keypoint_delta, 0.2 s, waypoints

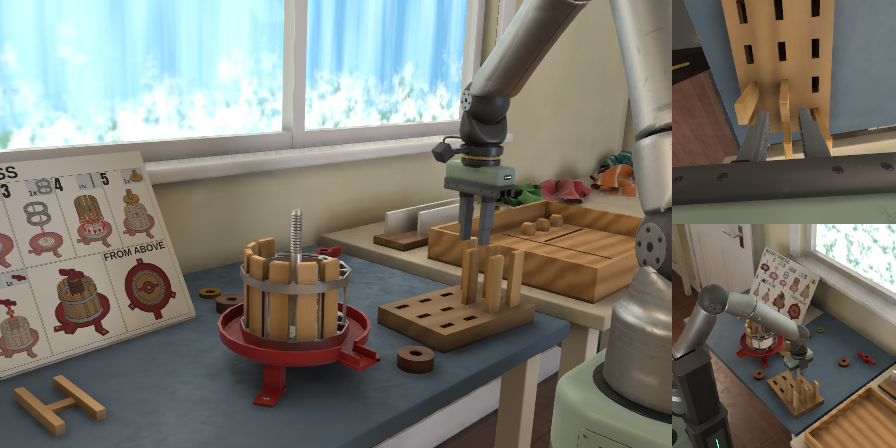R 243 283 1124, 0 100 -1, -63 1 77, 29. Base. Camera 434, 1 23 97, 100 -3 0

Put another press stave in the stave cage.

R500518500500500500500500499
